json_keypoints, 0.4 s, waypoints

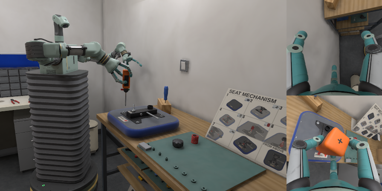R 587 -341 292, 73 23 -64, 37 -92 10, 44, tips 0 -38 146, 21 14 145, -24 10 145. L 535 304 267, 50 -31 -81, -51 -86 1, 142, tips 0 82 147, 71 -41 147, -71 -41 147. Base. Camera 768 -1506 479, -7 97 -24, 100 8 3
{"right": {"points": [499.5, -368.3, 368.8, 575.3, -311.4, 288.6, 599.3, -370.7, 295.0], "thumb": [0.0, -38.3, 146.5], "index": [21.2, 14.5, 144.7], "middle": [-24.3, 10.3, 145.2]}, "left": {"points": [475.0, 341.0, 363.8, 494.3, 234.4, 267.7, 576.2, 374.3, 265.7], "thumb": [0.0, 82.0, 146.6], "index": [71.1, -41.0, 146.5], "middle": [-71.1, -41.0, 146.5]}, "base": [0.0, 0.0, 0.000]}

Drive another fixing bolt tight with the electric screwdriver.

{"right": {"points": [475.3, -323.8, 329.6, 554.4, -271.8, 251.9, 573.3, -317.6, 256.4], "thumb": [1.0, -7.7, 134.3], "index": [11.2, -7.5, 135.7], "middle": [-17.3, -4.7, 139.2]}, "left": {"points": [475.3, 341.0, 363.3, 494.6, 234.4, 267.2, 576.5, 374.3, 265.2]}, "base": [0.0, -0.1, 0.000]}
